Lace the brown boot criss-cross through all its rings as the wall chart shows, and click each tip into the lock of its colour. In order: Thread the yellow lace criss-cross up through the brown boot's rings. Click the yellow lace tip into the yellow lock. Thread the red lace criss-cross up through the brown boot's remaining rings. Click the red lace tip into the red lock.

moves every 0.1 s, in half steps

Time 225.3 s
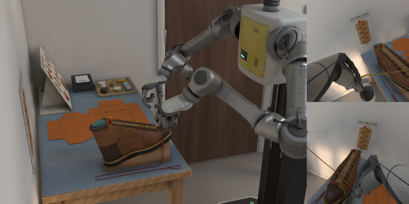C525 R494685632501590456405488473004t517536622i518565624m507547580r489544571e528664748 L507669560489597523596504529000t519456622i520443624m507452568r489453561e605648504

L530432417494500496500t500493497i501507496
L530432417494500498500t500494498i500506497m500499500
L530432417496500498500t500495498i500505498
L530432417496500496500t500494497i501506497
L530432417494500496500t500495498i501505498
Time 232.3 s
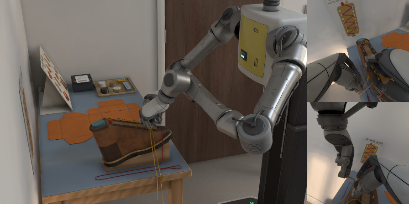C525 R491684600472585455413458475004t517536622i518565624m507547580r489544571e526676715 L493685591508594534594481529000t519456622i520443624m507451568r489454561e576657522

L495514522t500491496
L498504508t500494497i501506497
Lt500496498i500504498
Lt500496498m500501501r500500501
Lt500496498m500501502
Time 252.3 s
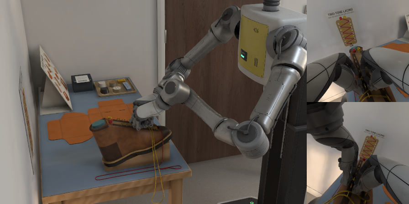C525 R481693606478589460410465472000t518543622i520557624m507547571r489545562e526675720 L482692601486593533596504528004t517464622i519435624m507453580r489457571e576667531

L500510504
hold
hold
R502498500 L502500502
L502500502
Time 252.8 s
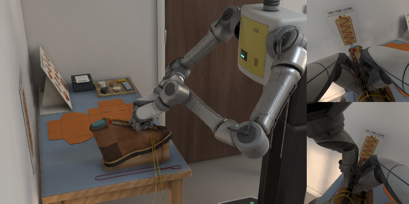C525 R481693606478589460410465472000t518543622i520557624m507547571r489545562e526675720 L482693602487593534596504528003t517464622i519435623m507453580r489457571e576668531

Lt501498500i500501501
Lt501495500i500504501
Lt501495500i500504500
Lt501495500i500505500
Lt501495500i501505500
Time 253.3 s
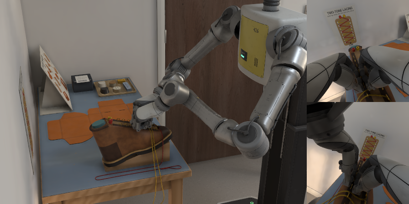C525 R481693606478589460410465472000t518543622i520557624m507547571r489545562e526675720 L482693602487593534596504528000t518458623i519440624m507453580r489457571e576668532

Lt501495500i501505500
Lt500498499i500502499
Lt500496498i500504497m500500498r500499498
Lt500496497m500500497r500500497
Lt501493498i501506498m500500496r500500497
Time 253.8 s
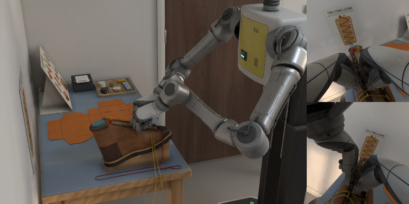C525 R481693606478589460410465472000t518543622i520556624m507547571r489545562e526675720 L482693602487593534596504528000t518457622i519442623m507453578r489457569e576668532

Lt501492497i501506497m500500497r500500497
Lt501491497i501507497m500500497r500500497
Lt501491496i502508496m500500497r500500497
Rt501504499i500498499 Lt501490496i502509496m500500497r500499497
Rt500501500i500499500 Lt501489495i502509495m500500497r500499497
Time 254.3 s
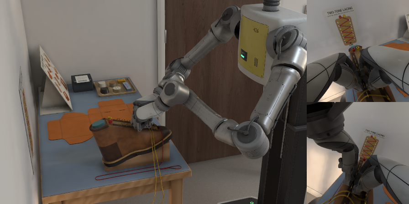C525 R481693606478589460410465472000t518543622i520557624m507547571r489545562e526675720 L482693602487593534596504528000t519456623i520442624m507453573r489456564e576668531

Rt500499500i500501500
Lt501489495i501510495m500500497r500499498
Rt500499500i500501500
Rt500498500i500501500
Rt500496500i500503500 Lt501489495m500499498r500499498
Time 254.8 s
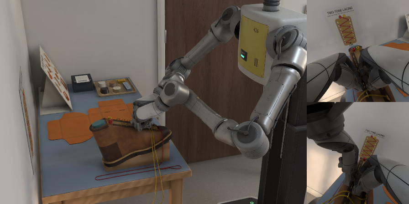C525 R481693606478589460410465472000t518541622i520558624m507547571r489545562e526675720 L482693602487593534596504528000t518456623i519442624m507453569r489455561e576668532

Rt499494500i499509500m500500502r500499503
Rt499496500i499507500m500499506r500499505
Rm500500506r500499506
Rm500500506r500499505
Rm500500502
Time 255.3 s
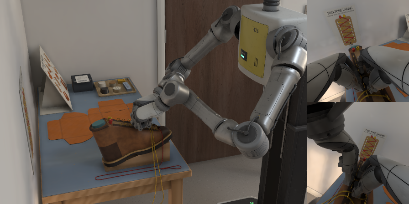C525 R481693606478589460410465472004t517536622i519566624m507547577r489544569e526675720 L482693602487593534596504528000t518456623i519442624m507452568r489454560e576668532

R502496502m500500502r500500502 L502498500498500500500
R506482510m500500502 L504498498494500500500
R509466524498498498500r500500501e489484522 L506496496490498500500
R509462550498498486500e485472548 L508494488
R506464576497500476500e488462570 L509494480
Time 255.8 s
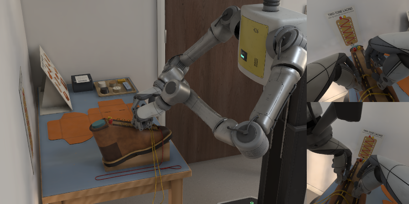C525 R482687613483590459409470472004t517536622i519566624m507547580r489543571e525672725 L483693599486595529596505529000t518456623i519442624m507452568r489454560e576667531

R504468584497500472500e494458580 L513494470498500500500
R506472580495498472500e498456578 L515492464
R506480560497498478500e498462562 L519484455
R503486540500500486500e497472540 L521474447
R501492520500500492500 L524458435498500498500
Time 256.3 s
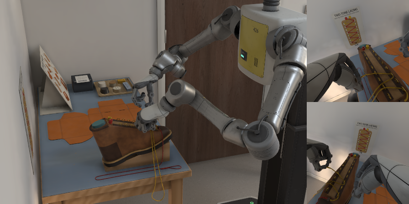C525 R484682629500590456405487473004t517536622i519566624m507547580r489543571e525663742 L487689588486595528596505529000t518456623i519442624m507452568r489454560e582664523

R502496506 L526444425496500496500e524444441
L528434419494500496500e526432437
L530432417494500496500e530430441
L530432417494500496500e537430445
L530432417494500496500e539428449
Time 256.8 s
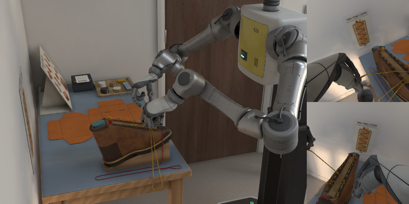C525 R484682629501590456405488472004t517536622i519566624m507547580r489543571e525662744 L494672566489597524596504529000t518456623i519442624m507452568r489454560e591647507

L530432417494500496500e541426453
L530432417494498496500e543424457
L530430417494498496500
L528432417494500496500
L528432417494500496500
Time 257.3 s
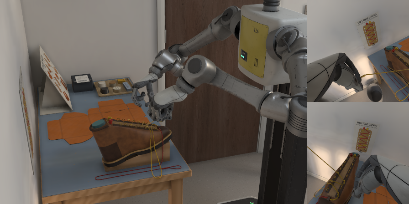C525 R484682629501590456405488472004t517536622i519566624m507547580r489543571e524663743 L501655543491598518596503529000t518456623i519442624m507452568r489454560e604627496

L530432419494500496500
L530430419494500496500
L530432419494500496500
L530432419
L530432417494498496500
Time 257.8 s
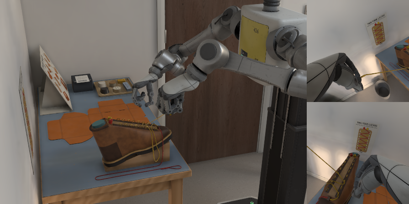C525 R484682629501590456405488472004t517536622i519566624m507547580r489543571e524663743 L509637521494599514596502529000t518456623i519442624m507452568r489454560e618608492

L530432417494498496500
L530432419494500496500
L530430419494500496500
L530430419494498496500
L530432419494498498500
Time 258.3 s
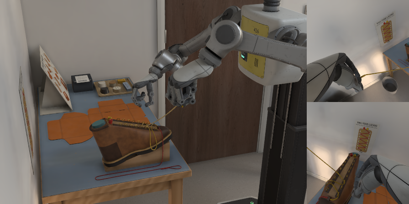C525 R484682629501590456405488472004t517536622i519566624m507547580r489543571e524663743 L516620499497600509595500530000t518456623i519442624m507452568r489454560e628593493

L528432419492500498500
L530432419492500496500
L530432421494498496500
L528438429494498496500
L524448439
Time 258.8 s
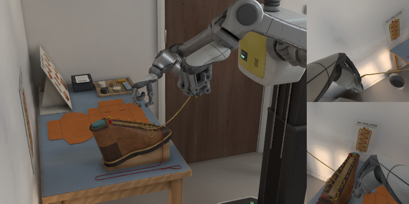C525 R484682629501590456405488472004t517536622i519566624m507547580r489543571e524663743 L523603477499600504595500530000t518456623i519442624m507452568r489454560e629587494

L517462456496500498500
L511474472496500498500
L508486488
hold
hold
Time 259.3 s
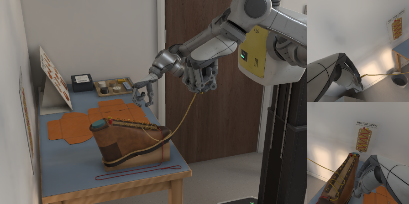C525 R484682629501590456405488472004t517536622i519566624m507547580r489543571e524663744 L525599471500600503595499530000t518456623i519442624m507452568r489454560e627587494

hold
L502498504
hold
R500498504 L502496506
hold
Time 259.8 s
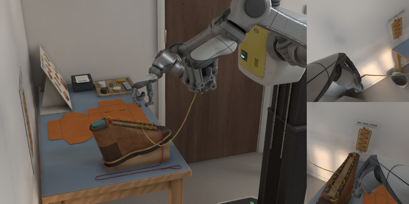C525 R483682629501590456405488472004t517536622i519566624m507547580r489543571e524662744 L525599472500600502595499530000t518456623i519442624m507452568r489454560e627587494

hold
R502500504 L502498504
hold
R502498502
R502498490500500504500 L498506514
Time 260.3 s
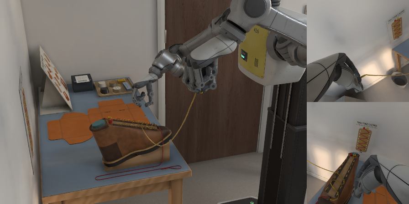C525 R484682629501590456405488472004t517536622i519566624m507547580r489543571e525662744 L525599472500600502595499530000t518456623i519442624m507452568r489454560e627587494

R501496474500500508500 L493516528502500500500
R501496454498502514500 L485530546504500500500e498506498
R500496438499502520500 L478540563504500500500t502488495i502509496
R500498424499502524500 L474550577506500498500
R500496414497502526500e494530412 L472556585508500498500
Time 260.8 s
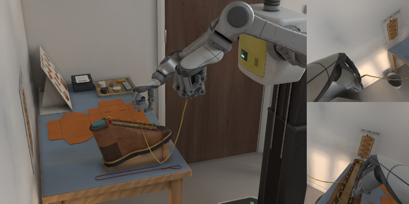C525 R483681613487589456408473473004t517536622i519566624m507547580r489543571e523669730 L519609487501600506595497530000t519455623i520442625m507452568r489454560e627589493

R500496416497502524500e494524416 L472558585508500500500
R500496428497502522500e498518426 L472558587508500500500
R501496448498500518500 L472558587508500500500
R503498466498500512500 L470556589508500498500
R502498482498500506500 L470558587508500498500
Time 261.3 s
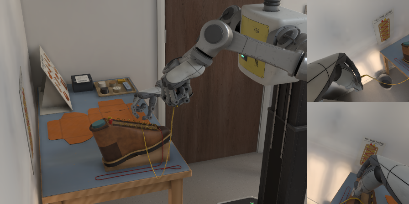C525 R482681598473585455413459474004t517536622i519566624m507547580r489543571e523673713 L512624507503599512595494530000t519455623i520442625m507452568r489454560e620597492

L468558587506500500500
L470558587506500500500
L472558587508500500500
L472558585508500498500
L470558585508500498500
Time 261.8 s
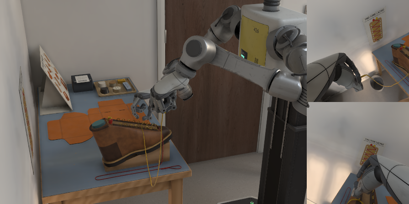C525 R481681597472585455413458475004t517536622i519566624m507547580r489543571e523673712 L503641531505598519595490530000t519455623i520442625m507452568r489454560e606611493

L468558587508500500500
L470560587506500500500
L472558587506500500500
L472558587508500500500
L470558585508500498500
